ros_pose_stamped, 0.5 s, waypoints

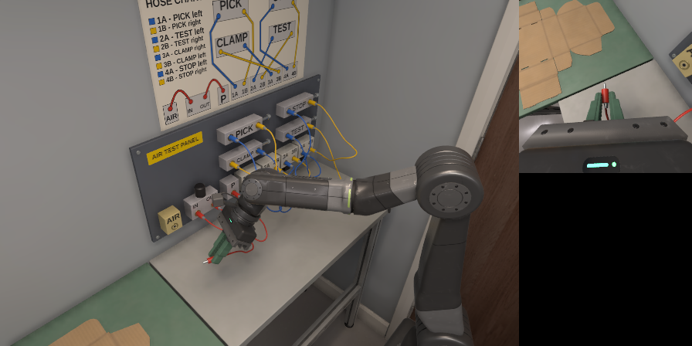R 537 296 137, 20 58 -79, 94 -34 -1, 13. Base. Camera 33 640 804, 58 -58 -57, -70 -71 0
pose: {position: {x: 0.5365, y: 0.2964, z: 0.1373}, orientation: {x: -0.775, y: -0.543, z: -0.263, w: 0.188}}
gripper: {position: 0.0125}
base: {forward: 0.0000, left: 0.0000, turn_left: 0.000}

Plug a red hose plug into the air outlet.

pose: {position: {x: 0.5920, y: 0.2969, z: 0.1646}, orientation: {x: -0.903, y: -0.282, z: -0.310, w: 0.096}}
gripper: {position: 0.0003}
base: {forward: 0.0001, left: 0.0000, turn_left: 0.000}
